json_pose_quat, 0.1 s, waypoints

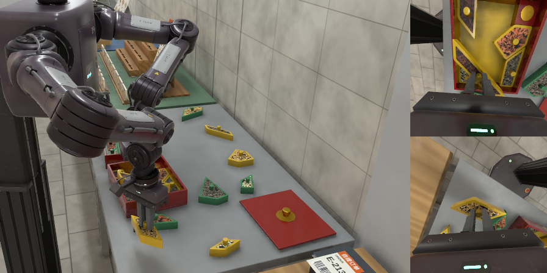R 302 -216 114, 0 0 -100, -82 57 0, 14. L 255 30 101, 0 -1 -100, 91 42 0, 14. Base. Camera 425 -1081 795, 2 90 -44, 100 0 4
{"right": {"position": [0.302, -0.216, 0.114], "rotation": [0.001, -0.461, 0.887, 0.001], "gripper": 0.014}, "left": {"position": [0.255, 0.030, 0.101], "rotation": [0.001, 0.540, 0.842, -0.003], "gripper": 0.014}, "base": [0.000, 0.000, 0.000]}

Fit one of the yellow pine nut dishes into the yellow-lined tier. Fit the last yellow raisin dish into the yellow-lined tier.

{"right": {"gripper": 0.000}, "left": {"position": [0.253, 0.029, 0.086], "rotation": [0.001, 0.543, 0.840, 0.000], "gripper": 0.000}}
